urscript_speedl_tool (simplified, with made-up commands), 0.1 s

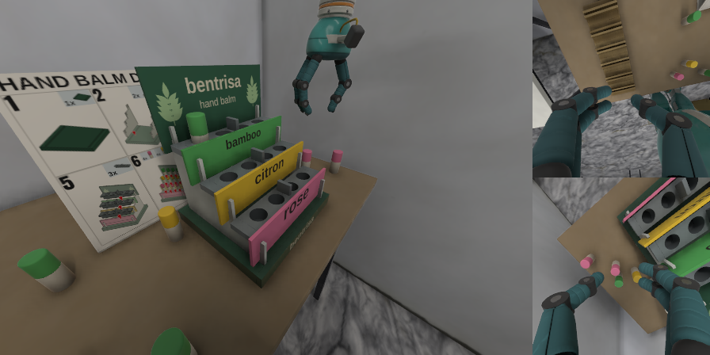R 120 84 423, -2 100 0, -96 -2 -29, 48, tips 0 -33 146, 12 32 147, -12 32 146. L -427 -50 -148, -1 100 0, 85 1 52, 26, tips 0 22 145, 12 -21 146, -12 -21 147. Base. Head -30 33. Camera 292, 0 55 84, 100 0 0

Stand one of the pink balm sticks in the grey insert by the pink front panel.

right: speedl(in_tool([-0.083, -0.229, 0.121, 0.02, 0.02, 0.57]), a=5)
right: rq_move(157)
right: set_thumb([0.000, 0.000, 0.000])
right: set_index([0.000, 0.000, 0.000])
right: set_middle([0.000, 0.000, 0.000])
left: speedl(in_tool([0.000, 0.000, 0.000, 0.00, 0.00, 0.00]), a=5)
left: rq_move(202)
left: set_thumb([0.000, 0.000, 0.000])
left: set_index([0.000, 0.000, 0.000])
left: set_middle([0.000, 0.000, 0.000])
set_base([0.000, 0.000, 0.00])
set_head([0.00, 0.00])
